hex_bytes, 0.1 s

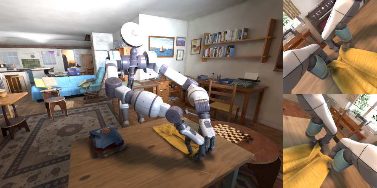R 281 520 593, -2 100 1, 84 2 -54, 0, tips 23 52 151, 30 74 154, 6 72 153. L 370 521 650, 0 100 2, -9 -2 100, 2, tips 23 -50 151, 28 -74 154, 6 -72 153. Base. Camera 1308, 0 27 96, 100 2 0

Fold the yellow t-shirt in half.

800800800800800800FFF800800800800800800800800800800800800800800800FFF800800800800800800800800800800800800
